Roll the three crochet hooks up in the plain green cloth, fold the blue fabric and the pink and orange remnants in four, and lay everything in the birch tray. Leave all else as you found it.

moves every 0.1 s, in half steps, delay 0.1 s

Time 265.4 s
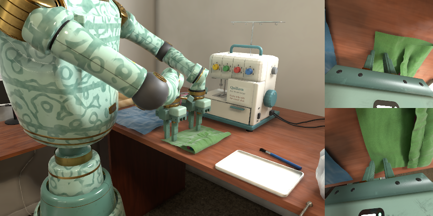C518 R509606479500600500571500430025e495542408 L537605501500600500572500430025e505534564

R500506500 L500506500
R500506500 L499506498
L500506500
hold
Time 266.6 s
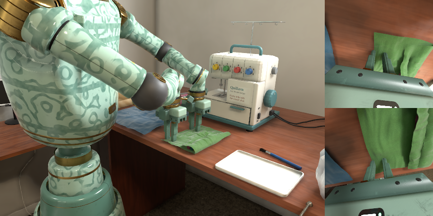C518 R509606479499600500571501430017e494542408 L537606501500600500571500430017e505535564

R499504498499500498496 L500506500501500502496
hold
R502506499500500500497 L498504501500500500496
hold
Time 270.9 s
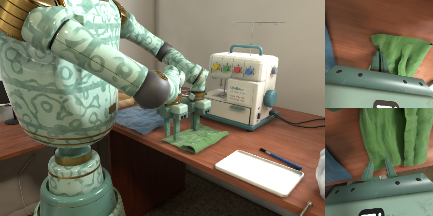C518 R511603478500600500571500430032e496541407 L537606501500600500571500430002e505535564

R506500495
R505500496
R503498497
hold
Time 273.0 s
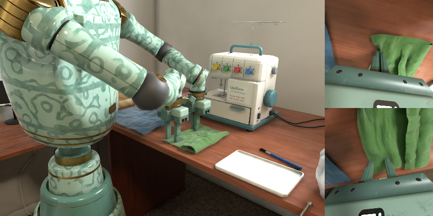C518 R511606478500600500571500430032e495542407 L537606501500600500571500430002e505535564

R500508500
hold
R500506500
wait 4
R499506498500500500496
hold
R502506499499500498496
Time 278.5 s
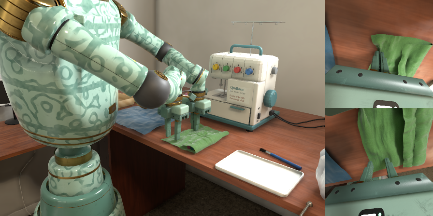C518 R511603478500600500571500429034e496541407 L537606501500600500571500430002e505535564

R499504498
R499506498
R500506500
R500506500
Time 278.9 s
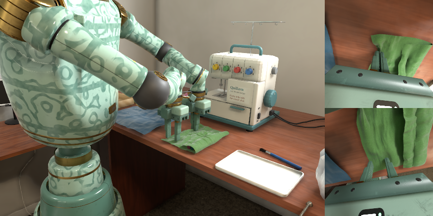C518 R511605478500600500571500429034e495541407 L537606501500600500571500430002e505535564

hold
hold
R500500500
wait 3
R500500500
R500504500
R500506500
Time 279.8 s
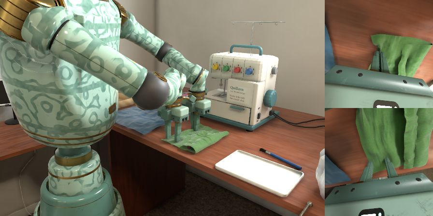C518 R511605478500600500571500429034e495542407 L537606501500600500571500430002e505535564

R500506500
R500506500
hold
hold
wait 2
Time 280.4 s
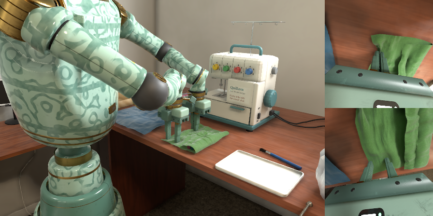C518 R511606478500600500571501430034e495542407 L537606501500600500571500430002e505535564

R500506500
hold
hold
hold
hold
hold
R500506500500500500500
R500506500501500502500
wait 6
R500506500500500500500
R500506500501500502500
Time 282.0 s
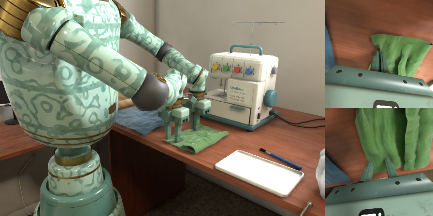C518 R511606478499600501571502430034e495542407 L537606501500600500571500430002e505535564

hold
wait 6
R499506498500500500500
hold
hold
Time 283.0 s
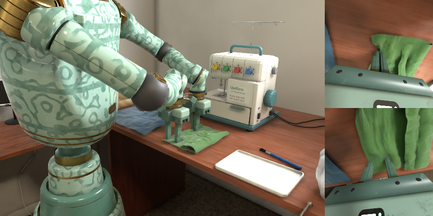C518 R511606478498600502571502430034e495542406 L537606501500600500571500430002e505535564

hold
R500506500500500500496
hold
R499506498500500500496
hold
R499506498500500500496
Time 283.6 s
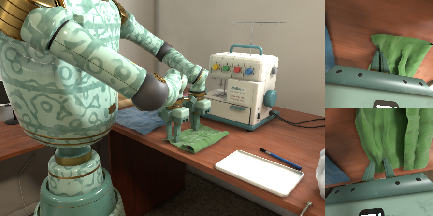C518 R511606478499600502571502430026e495542406 L537606501500600500571500430002e505535564

hold
R499506498498500501496
hold
R500506500500500500496
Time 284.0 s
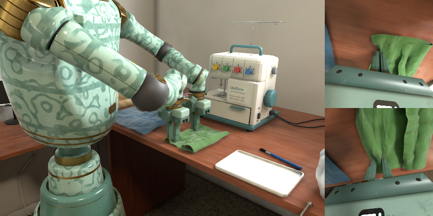C518 R511606478498600502571502430018e495542407 L537606501500600500571500430002e505535564

hold
R499506498500500500496
hold
R499506498500500500497
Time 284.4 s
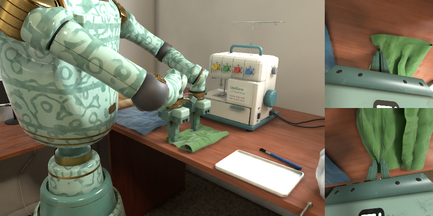C518 R511606478498600502571502430011e495542406 L537606501500600500571500430002e505535564

hold
R499506498498500501497
hold
hold
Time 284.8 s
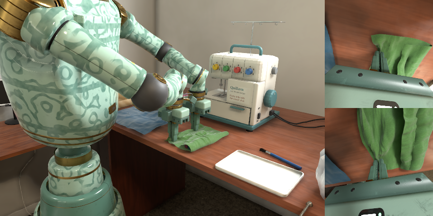C518 R511606478498600502571503430004e495542407 L537606501500600500571500430002e505535564

hold
hold
R499506498500500500506
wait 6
R499508498
hold
R499506498
hold
hold
hold
hold
hold
R500500497499500498500 L500498500
R503492495 L502490496
R508482494496498498500 L505482493
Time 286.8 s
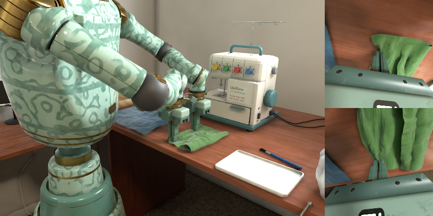C518 R511606478499600501571502430005e495542406 L537605501500600500571500430002e505535564

R509474492 L508476491498500501500
R509476489503500503500 L511476488501500504500
R511480488506500508500 L514480486505500506500
R514482486508500509500 L515482484507500505500
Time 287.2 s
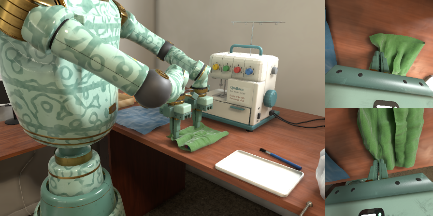C518 R513601476498600502571503430005e497539403 L539601499498600501571502430002e509533561

R514482486508500509500 L515482484507500505500
R514484486509500508500 L517484483505500506500
R514488483509500508500 L519488482505500506500
R516492481509500511500 L519492482505500506500
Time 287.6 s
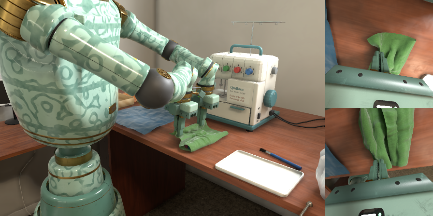C518 R517598473492599508571512431005e498539398 L542597495494600505571508430002e514532555

R519494482509500511500 L519494482507500505500
R517498483509500511500 L520496480507500505500
R516500481511500509500 L520500480504500505500
R516500481511500509500 L520500480504500505500
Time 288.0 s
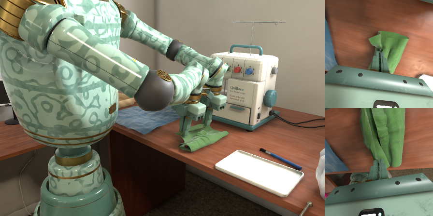C518 R521597469484598515570522432005e497539394 L547596491490599510571514431002e518532547

R517500483508500509500 L517500480507500505500
R519500482508500509500 L517502480507500505500
R517502480511500509500 L519504482505500506500
R516504481511502509500 L519506482505500506500
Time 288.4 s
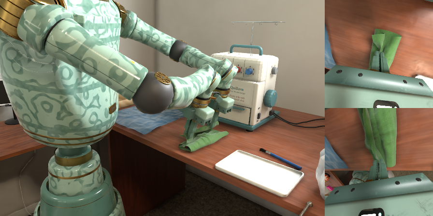C518 R525597465477595522568532434005e497540392 L551597487485598514570520431002e522531539

R515506484511502509500 L519506482505500503500
R515508484508500509500 L519508482505502503500
R515510484508500509500 L517510483507502505500
R515510484508500509500 L517512483507500505500
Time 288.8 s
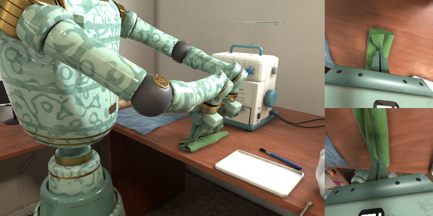C518 R528598461470591529565541436005e496540392 L555599482481597518569526432002e524532529

R514510483509500508500 L517510483504500505500
R512506487508500506500 L512508487504500505500
R508504491504500505500 L508506491
L505502496
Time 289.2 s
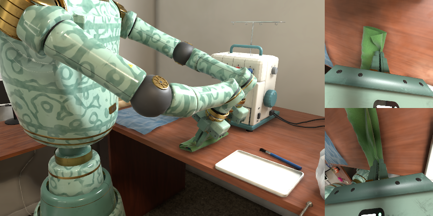C518 R531600458465587534562549439005e496540393 L558601479478595521568531433002e525532521

hold
R498500501500500500500
hold
hold
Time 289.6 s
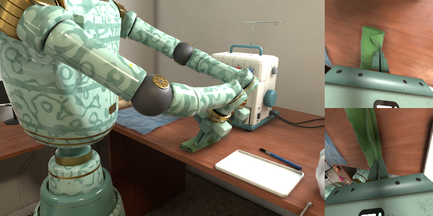C518 R532601458465587534562549439005e496540393 L559601479478595521568531433002e525532521

R502500499501500502500 L502502499501500502500
R503500497 L503504497
R503502495501500502500 L506504495503500500500
R503504495501500502500 L507504496503500500500
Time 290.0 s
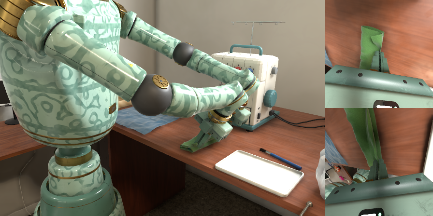C518 R532601457464586535561550439005e496540393 L559602479477595522567532433002e525532518

R503506495503500503500 L509506495503500503500
R503506495503500503500 L509506495
R503504495 L506504495503500500500
L504502499
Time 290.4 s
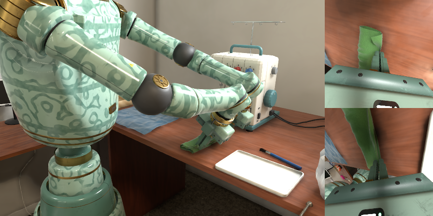C518 R533602456462585536560553440005e496540395 L561603477475594523567534434002e525532513

R502500499 L502502499
hold
hold
hold
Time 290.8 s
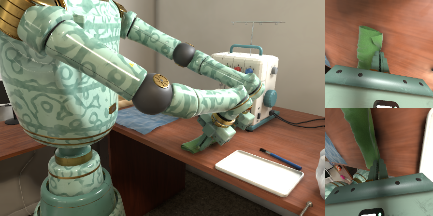C518 R534603456462585536560553440005e496540395 L561604477476594524567534434002e524532512

R499498498497500497521 L500496500499500498522
R499496498494500492500 L500494500496500495500
R500494497490500488500 L503492500492500494500
R502492499487500485500 L502492499491500492500
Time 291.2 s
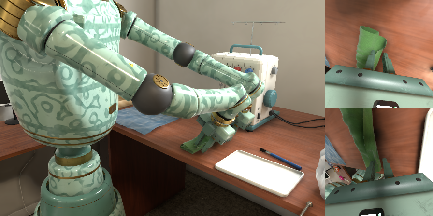C518 R534602456465588534562548439026e496540393 L562603477478595522568532434024e525532516

R500492500484500485500 L500492500491500489500
R500492500484500485500 L497492500491500489500
R500492500484500485500 L498490501489500491500
R500492500484500485500 L498490501489500491500
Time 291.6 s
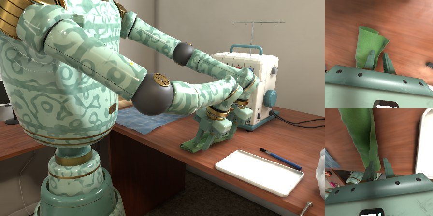C518 R534601456476594523567534434026e497539391 L562601477485598515570522432024e524533524

R498492501486500483500 L497492503489500491500
R498492501486498483500 L496492501489500491500
R498494501487500488500 L498492501492500491500
R498496501491500492500 L498494501495500494500
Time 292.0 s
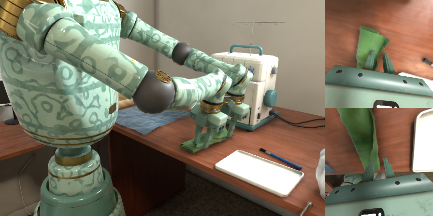C518 R534599456486598514570519432026e498538390 L562600477491599509571513430024e523533529

hold
R499498498
hold
hold
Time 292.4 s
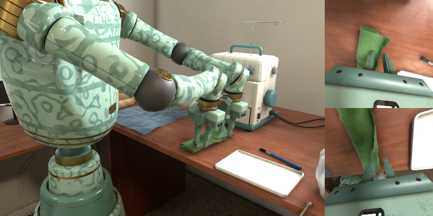C518 R534599456490599510571514431026e498537390 L562599477494600506571509430024e523533532

R500502500496500495500 L495498497497500497500
R502504499492500491500 L492498494495500494500
R502506499490500488500 L488498492492500494500
R505508496486500486500 L487498488491500492500
R509508492489500491500 L493502485
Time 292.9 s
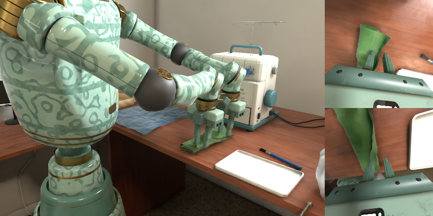C518 R534600455497600504571505430026e498537392 L560599476497600502571503430024e521534535

R511506488496500495500 L499506483497500497500
R514506486 L503508482
R514506486 L504510483
R512506490 L507510486
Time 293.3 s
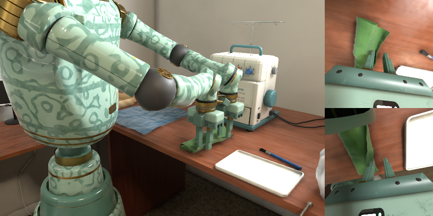C518 R537602453500600500572500430026e498537392 L560600472500600500571500430024e521536532

R511508491 L508512488
R511508491 L509512489
R509508489 L509512489
R511508488 L511510488
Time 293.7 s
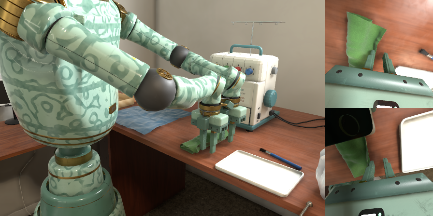C518 R540604451500600500572500430026e498537392 L562603470499600500571501430024e521537528

R512506487 L512506487
R514502486 L515502487
R514498486 L514498486
R511492488 L512492490
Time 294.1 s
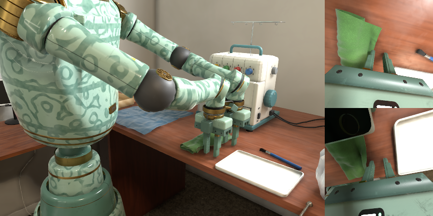C518 R543605448500600500572500430026e498537391 L565605467499600500571501430024e522537524

R505488490 L508486494
R502484493 L506482500
R500480494 L503480503
R499480496 L501478504
